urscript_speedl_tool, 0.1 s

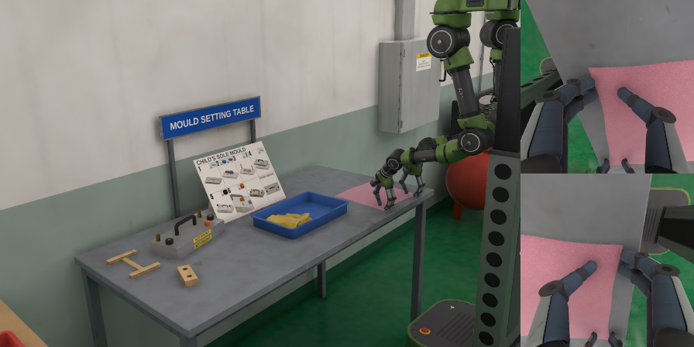R 675 816 2208, -1 100 0, 76 1 -65, 30, tips 0 -23 146, 12 26 147, -12 22 147. L 511 816 2065, 0 100 1, -50 -1 87, 30, tips 0 23 145, 12 -25 147, -12 -22 147. Base. Camera 833, -2 30 95, 100 5 0

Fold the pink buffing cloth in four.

speedl(in_tool([-0.004, -0.012, -0.001, 0.00, 0.00, 0.00]), a=5) # right
rq_move(212) # right
set_thumb([0.000, 0.014, 0.000]) # right
set_index([0.000, -0.010, 0.002]) # right
set_middle([0.000, -0.012, 0.000]) # right
speedl(in_tool([0.000, 0.016, -0.001, 0.00, 0.00, 0.00]), a=5) # left
rq_move(212) # left
set_thumb([0.000, -0.014, 0.000]) # left
set_index([0.000, 0.021, 0.000]) # left
set_middle([0.000, 0.013, 0.000]) # left
set_base([0.000, 0.000, 0.00])
